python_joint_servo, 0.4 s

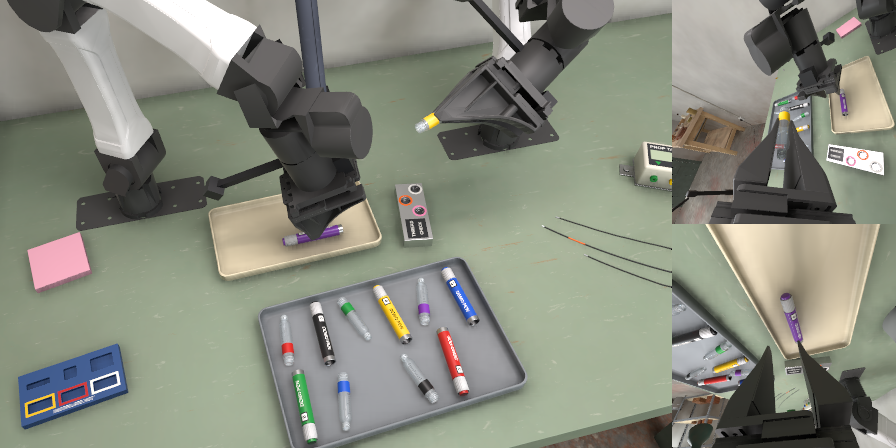R joints 55 -3 120 46 80 -29, 217 -59 63, 2 34 -94, -100 7 1, 35. L joints 13 -55 148 27 45 104, 222 109 231, 44 -82 -36, -66 -3 -75, 14. Camera 731 -139 714, -61 14 -78, 24 97 -1
right.servo_j([0.961, -0.050, 2.099, 0.795, 1.388, -0.512])
right.gripper.move(0.035)
left.servo_j([0.227, -0.955, 2.577, 0.475, 0.791, 1.824])
left.gripper.move(0.014)

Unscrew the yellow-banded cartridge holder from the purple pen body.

right.servo_j([0.913, 0.134, 1.794, 0.939, 1.507, -0.121])
right.gripper.move(0.034)
left.servo_j([0.228, -0.955, 2.577, 0.474, 0.791, 1.824])
left.gripper.move(0.004)
